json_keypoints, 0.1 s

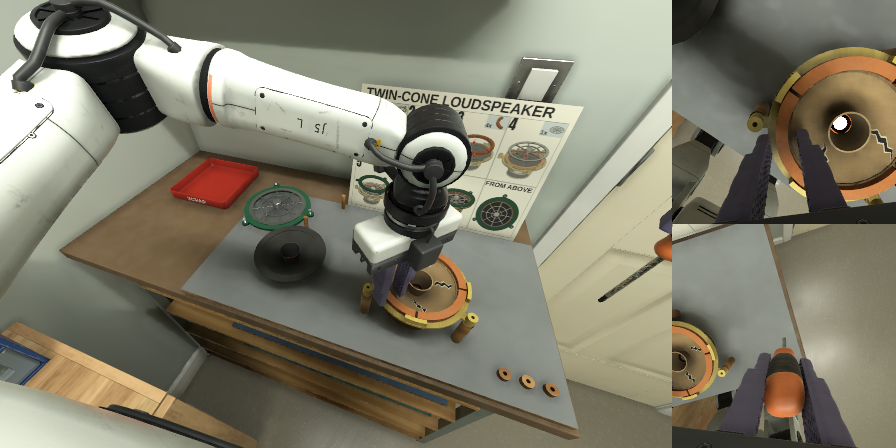R 416 -287 292, 0 0 -100, -48 -88 0, 29. L 384 -6 97, 0 0 -100, 66 -75 0, 27. Base. Head 15 45. Camera 149 21 476, 68 18 -71, 26 -97 0
{"right": {"points": [415.9, -286.1, 412.2, 427.8, -265.0, 292.2, 404.3, -308.0, 292.3]}, "left": {"points": [384.2, -6.6, 217.5, 399.5, -24.0, 97.4, 368.6, 11.5, 97.5]}, "base": [0.0, 0.0, 0.000], "head": [0.263, 0.785]}

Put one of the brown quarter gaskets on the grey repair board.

{"right": {"points": [415.8, -286.0, 412.5, 425.3, -269.3, 292.5, 406.6, -303.6, 292.6]}, "left": {"points": [384.0, -6.6, 217.7, 393.3, -16.9, 97.6, 374.8, 4.2, 97.7]}}
